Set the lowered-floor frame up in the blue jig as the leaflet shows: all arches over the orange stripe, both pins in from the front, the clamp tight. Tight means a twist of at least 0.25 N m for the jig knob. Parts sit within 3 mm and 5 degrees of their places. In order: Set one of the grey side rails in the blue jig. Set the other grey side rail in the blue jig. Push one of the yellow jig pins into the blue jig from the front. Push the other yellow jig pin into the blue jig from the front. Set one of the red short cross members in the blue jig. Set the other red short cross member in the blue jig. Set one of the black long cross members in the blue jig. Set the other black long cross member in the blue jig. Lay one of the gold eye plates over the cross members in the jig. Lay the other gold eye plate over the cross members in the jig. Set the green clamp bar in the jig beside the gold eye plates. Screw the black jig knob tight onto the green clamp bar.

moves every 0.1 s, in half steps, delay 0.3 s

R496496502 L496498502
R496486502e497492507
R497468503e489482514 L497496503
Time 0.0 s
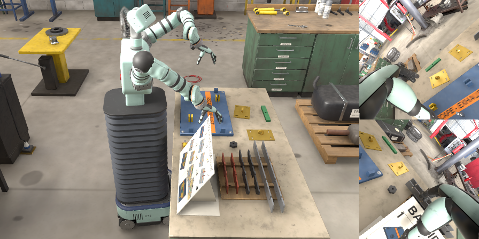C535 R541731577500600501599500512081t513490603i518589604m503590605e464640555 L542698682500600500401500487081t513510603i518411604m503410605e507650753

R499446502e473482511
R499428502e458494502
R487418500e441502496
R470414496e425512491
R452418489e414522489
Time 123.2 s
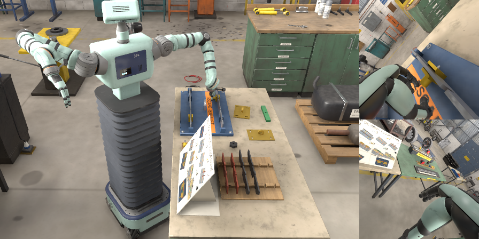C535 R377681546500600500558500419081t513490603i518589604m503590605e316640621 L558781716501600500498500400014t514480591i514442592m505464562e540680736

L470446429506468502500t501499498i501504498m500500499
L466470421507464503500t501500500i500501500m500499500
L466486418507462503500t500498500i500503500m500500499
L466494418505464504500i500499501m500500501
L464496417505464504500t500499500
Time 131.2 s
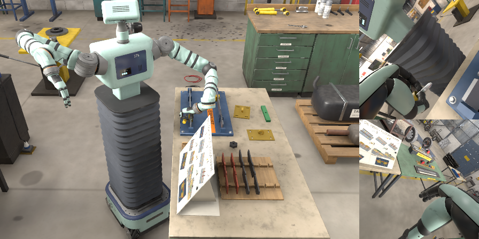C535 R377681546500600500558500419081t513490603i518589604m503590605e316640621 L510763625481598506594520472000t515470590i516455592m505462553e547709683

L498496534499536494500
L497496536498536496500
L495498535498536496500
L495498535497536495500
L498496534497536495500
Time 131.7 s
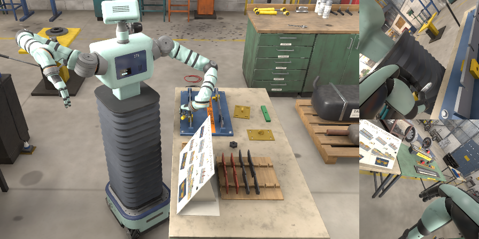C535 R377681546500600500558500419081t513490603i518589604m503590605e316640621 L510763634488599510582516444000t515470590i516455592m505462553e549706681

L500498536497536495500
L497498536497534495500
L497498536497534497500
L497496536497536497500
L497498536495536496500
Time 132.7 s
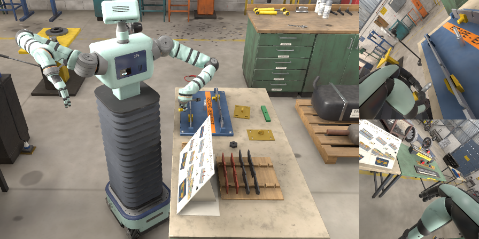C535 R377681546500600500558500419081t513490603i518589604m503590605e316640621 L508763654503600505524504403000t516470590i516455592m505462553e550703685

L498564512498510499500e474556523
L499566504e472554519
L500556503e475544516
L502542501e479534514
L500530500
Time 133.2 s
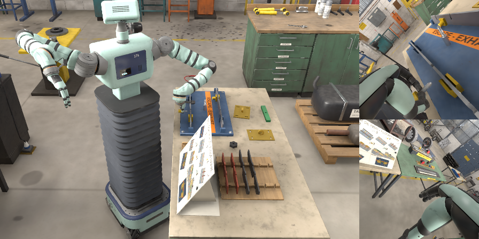C535 R377681546500600500558500419081t513490603i518589604m503590605e316640621 L508773660505600500500500400000t516470590i516455592m505462553e547711690

L499516502
hold
hold
hold
hold
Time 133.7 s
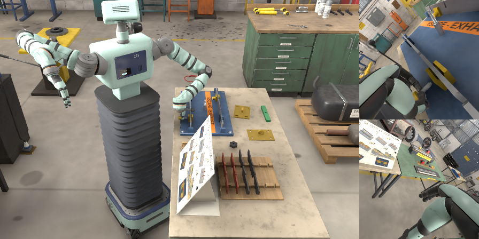C535 R377681546500600500558500419081t513490603i518589604m503590605e316640621 L508784660505600500500500400000t516470590i516455592m505462553e542720693

hold
L500498500
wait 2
L503496500501504498500
L506496499500508497500
L506496499500508497500
L504496501
L507498501
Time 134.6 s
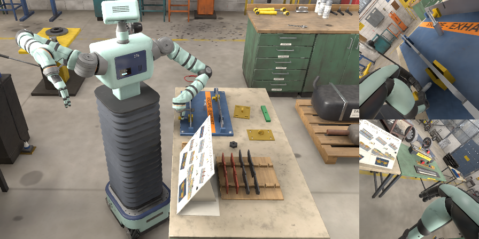C535 R377681546500600500558500419081t513490603i518589604m503590605e316640621 L508784660506600500498500400000t516470590i516455592m505462553e542720693

L512498502
L517498501
L522498502
L520498501
L517498501
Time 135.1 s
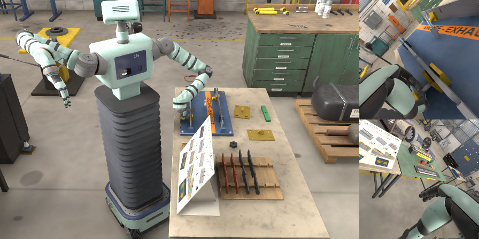C535 R377681546500600500558500419081t513490603i518589604m503590605e316640621 L511784660507600500496500400000t516470590i516455592m505462553e542719693

L510498500
Lt500492495i501507495
hold
hold
Lt501496498i501504498
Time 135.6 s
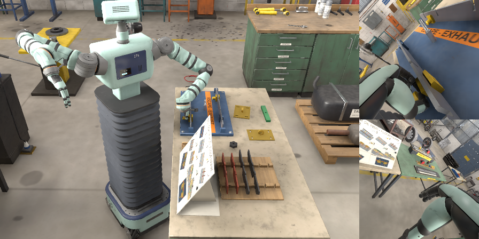C535 R377681546500600500558500419081t513490603i518589604m503590605e316640621 L515784660507600500496500400000t516470590i516455592m505462553e543718695

L500498500500500503500t500500501i500501500
L501498498501498506500t500501500i500499500
L503498500501496506500t500502500i500498500
L501498498499496507500t501502500i500498500
L500498500499498507500t500503500i499498500
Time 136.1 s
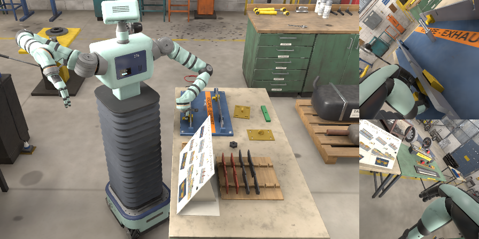C535 R377681546500600500558500419081t513490603i518589604m503590605e316640621 L515784660505600500496500400000t515471591i516455592m505462553e543718695

L500498500t499508501i498490499m500501504
L497498500t498510500i498487499m500500505
L484498500t499506500i499490499m500500505
L472498500i500496500m500500505
L458498502m500500504
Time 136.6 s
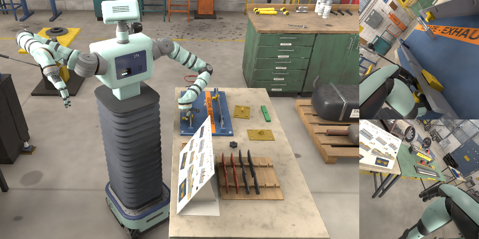C535 R377681546500600500558500419081t513490603i518589604m503590605e316640621 L515784660501600500498500400009t515476591i515447592m505463555e543718696

L453498501m500501504
L468498495m500500502
L484496487
L496498479e494508482
L503498474
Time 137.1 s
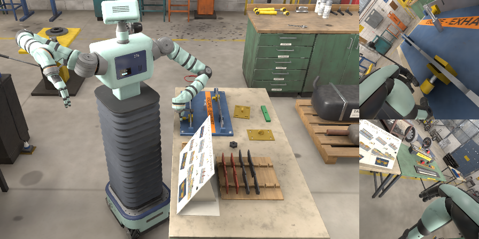C535 R377681546500600500558500419081t513490603i518589604m503590605e316640621 L505784659501600500498500400016t514480591i514440592m505464562e542720692

L511498483
L518498494
L520498501
L519498502
L517498501
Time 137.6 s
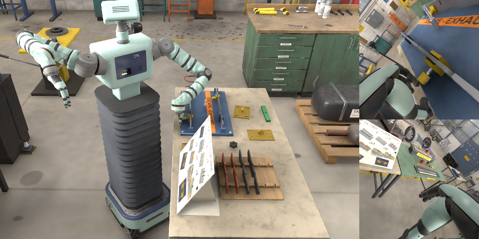C535 R377681546500600500558500419081t513490603i518589604m503590605e316640621 L506784654501600500498500400016t514480591i514440592m505463562e541721687

L513498500
hold
hold
hold
L502478501t500501500
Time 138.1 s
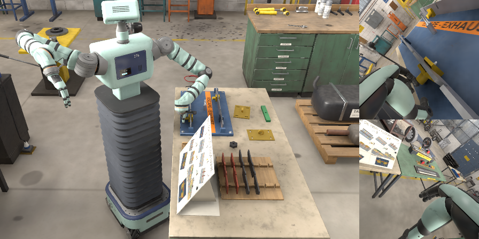C535 R377681546500600500558500419081t513490603i518589604m503590605e316640621 L510784654501600500498500400016t514480591i514440592m505463562e542720689

L502454501i499500500
L502436501500498500500
L506424502502494501500
L520424501502484501500
L534434499502472501500e525444520
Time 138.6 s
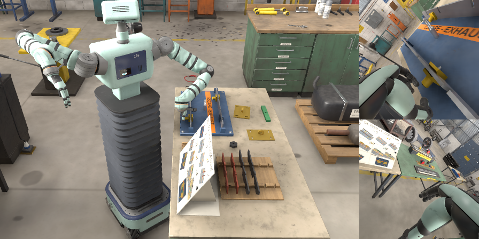C535 R377681546500600500558500419081t513490603i518589604m503590605e316640621 L510777654501600500498500400017t514481591i514440592m505463562e544716688

L541452500502466501500e516458531
L546466501500464500500
L546474501500464500500
L544482500500464500500
L545488498500464500500
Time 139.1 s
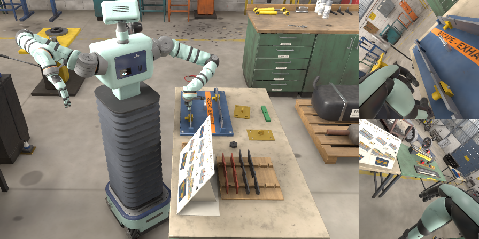C535 R377681546500600500558500419081t513490603i518589604m503590605e316640621 L516762654501600500517500401017t514481591i514440592m505463562e551701691

L544492500500464500500
L544492500500464500500
L544492500500466500500
L543494501500466500500
L543494501500464500500
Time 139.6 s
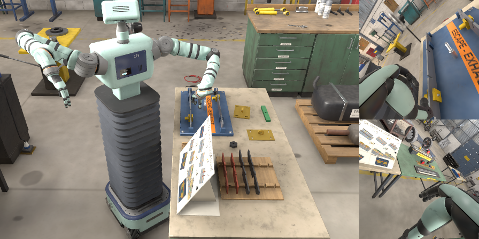C535 R377681546500600500558500419081t513490603i518589604m503590605e316640621 L530757654500600500553500415017t514481591i514440592m505463562e553694699

L544492500500464497500
L542492498500466497500
L543494501500466500500
L544494500500464500500
L542492498498464499500
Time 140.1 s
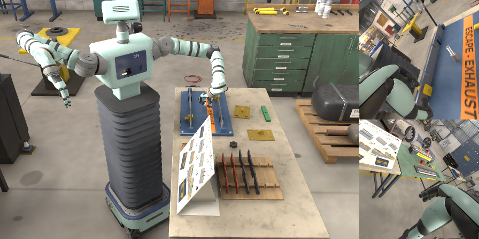C535 R377681546500600500558500419081t513490603i518589604m503590605e316640621 L542756653500600500578500438017t514481591i514440592m505463562e553690703

L541492500498466499500
L537494502500470500500
L533494501500474500500
L524494499498478499500
L517496498500484497500
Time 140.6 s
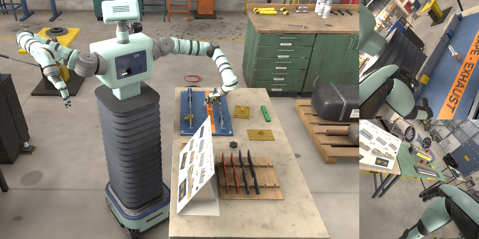C535 R377681546500600500558500419081t513490603i518589604m503590605e316640621 L553755653500600500593500465017t514481591i514440592m505463562e553688706

L508496499
L502496501500498500500
hold
hold
hold
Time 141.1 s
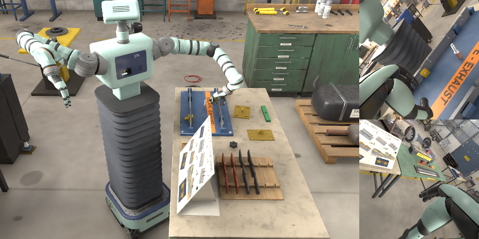C535 R377681546500600500558500419081t513490603i518589604m503590605e316640621 L559754653500600500598500481017t514481591i514440592m505463562e553688707

hold
B502499500
B510495500
B520490500
B530485500
L501500483 B539481499
B547477499
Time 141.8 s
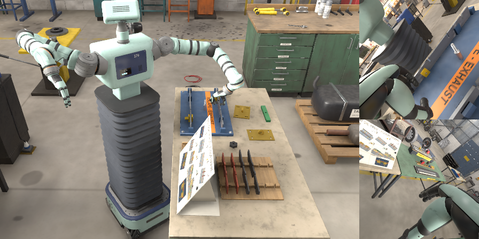C535 R377680546500600500558499419081t513490603i518589604m503590605e316640619 L560754652500600500598500482017t514481591i514440592m505463562e553688705

B553474500
B556472500
B557472499
B556472499
B553474499
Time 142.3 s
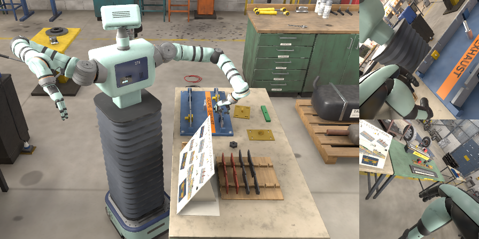C535 R382681519500600500558500419081t513490603i518589604m503590605e320640593 L564754625500600500598500482017t514481591i514440592m505463562e557688679

B548476500
B542479500
B534483500
B524488500
B513494500
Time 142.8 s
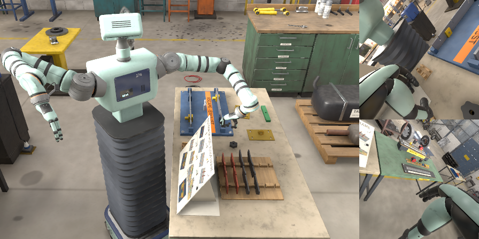C535 R386681486500600501558500418081t513490603i518589604m503590605e325640561 L569754592500600501598500481017t514481591i514440592m505463562e562688646

hold
hold
hold
hold
hold
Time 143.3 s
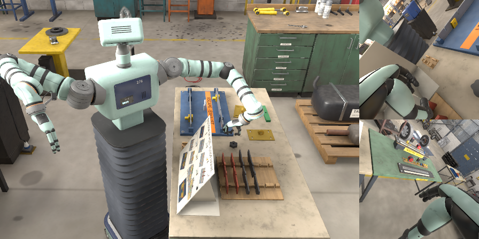C535 R388681473500600501558500418081t513490603i518589604m503590605e327640550 L571754579500600501598500481017t514481591i514440592m505463562e564687635

hold
hold
hold
hold
hold
